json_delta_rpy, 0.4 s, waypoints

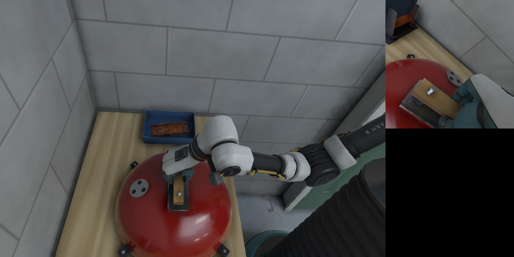R 586 -268 170, -9 -1 -100, 98 -19 -9, 3, tips 16 32 123, 17 53 123, 7 46 63, -10 43 56, -22 42 51. Base. Camera 701 78 808, -24 -62 -74, -96 25 11

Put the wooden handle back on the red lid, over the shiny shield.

{"arm": {"position": {"x": -0.3, "y": 0.4, "z": -0.6}, "thumb": {"thumb_x": -0.1, "thumb_y": -2.0, "thumb_z": 0.0}, "index": {"index_x": -0.5, "index_y": 1.7, "index_z": 0.4}, "middle": {"middle_x": 0.0, "middle_y": -0.4, "middle_z": 0.2}, "ring": {"ring_x": -0.2, "ring_y": -0.2, "ring_z": -0.1}, "little": {"little_x": 0.4, "little_y": 0.0, "little_z": -0.1}}}
